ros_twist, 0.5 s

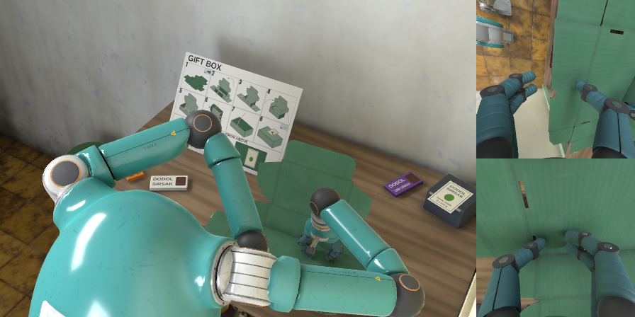R 451 -241 781, 16 5 -99, -8 100 3, 30, tips 0 -24 145, 12 23 146, -12 23 146. L 277 -157 777, 29 4 -96, 95 10 29, 60, tips 0 39 145, 12 -39 146, -12 -37 147. Base. Camera -581 -607 2032, 65 39 -65, 52 -86 0

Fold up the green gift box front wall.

right_twist: {linear: {x: 0.000, y: 0.000, z: 0.000}, angular: {x: 0.00, y: 0.00, z: 0.00}}
right_gripper: {position: 0.030}
right_thumb: {thumb_x: 0.000, thumb_y: 0.000, thumb_z: 0.000}
right_index: {index_x: 0.000, index_y: 0.001, index_z: 0.002}
right_middle: {middle_x: 0.000, middle_y: 0.000, middle_z: 0.000}
left_twist: {linear: {x: 0.061, y: 0.016, z: -0.019}, angular: {x: 0.00, y: -0.21, z: -0.05}}
left_gripper: {position: 0.060}
left_thumb: {thumb_x: 0.000, thumb_y: 0.000, thumb_z: 0.000}
left_index: {index_x: 0.000, index_y: 0.000, index_z: 0.000}
left_middle: {middle_x: 0.000, middle_y: 0.000, middle_z: 0.000}
cmd_vel: {linear: {x: 0.000, y: 0.000}, angular: {z: 0.000}}
